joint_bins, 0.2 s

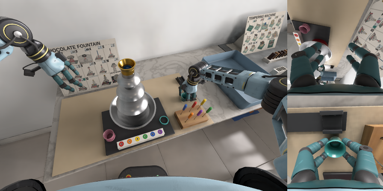R joints 79 43 -105 72 -91 66 17, 540 -286 44, 0 0 -100, -97 -24 0, 31, tips 19 -24 131, 19 24 131, -19 23 131, -19 -23 131. L joints 82 68 -71 104 -83 89 61, 483 279 279, 11 -23 -97, 91 42 0, 65, tips 18 40 131, 19 -41 131, -19 -40 131, -19 40 131. Torso joints 730. Base. Head -3 54. Camera 127 -3 641, 59 -3 -81, -5 -100 0

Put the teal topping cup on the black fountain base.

138 131 124 138 131 132 135 37 128 128 128 128 128 128 128 128 128 128 128 128 128 128 128 128 128 128 128 147 128 128 128 128 128 128 128 128 128 128 128 128 128 128 128 128 128 128
